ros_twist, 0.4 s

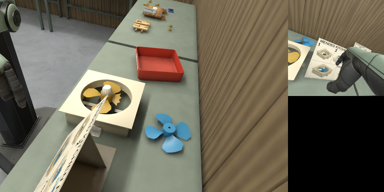R 295 -465 280, 14 4 -99, 86 -50 10, 48, tips 20 9 149, 20 99 150, 8 53 90, -13 48 80. Camera 596 -814 657, 6 74 -67, 99 5 15

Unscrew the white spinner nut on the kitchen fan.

twist: {linear: {x: 0.125, y: 0.162, z: -0.069}, angular: {x: 0.13, y: -0.23, z: -0.95}}
gripper: {position: 0.026}
thumb: {thumb_x: 0.000, thumb_y: 0.020, thumb_z: -0.001}
index: {index_x: 0.000, index_y: -0.026, index_z: -0.002}
middle: {middle_x: 0.001, middle_y: 0.002, middle_z: -0.005}
ring: {ring_x: 0.000, ring_y: 0.000, ring_z: -0.006}
